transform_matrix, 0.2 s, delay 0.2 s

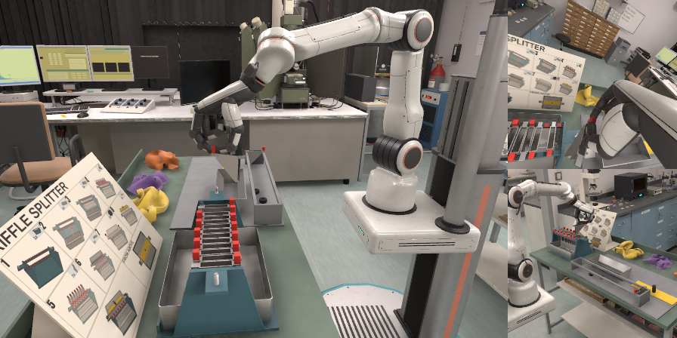R 622 168 255, 8 14 -99, 92 -39 2, 0, tips 24 50 154, 26 78 157, 9 64 89, -14 61 80, -31 60 72. Base. Camera 555 970 509, -4 -94 -35, -100 4 1
matrix: 0.385 0.920 0.077 0.622 0.909 -0.392 0.138 0.168 0.158 0.017 -0.987 0.255; gripper: 0.000; thumb: 0.024 0.050 0.154; index: 0.026 0.078 0.157; middle: 0.009 0.064 0.089; ring: -0.014 0.061 0.080; little: -0.031 0.060 0.072
base: 0.000 0.000 0.000

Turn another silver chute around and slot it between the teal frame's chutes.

matrix: 0.107 0.994 0.033 0.647 0.976 -0.111 0.186 0.232 0.188 0.012 -0.982 0.243; thumb: 0.025 0.058 0.151; index: 0.027 0.071 0.153; middle: 0.009 0.063 0.090; little: -0.030 0.059 0.073
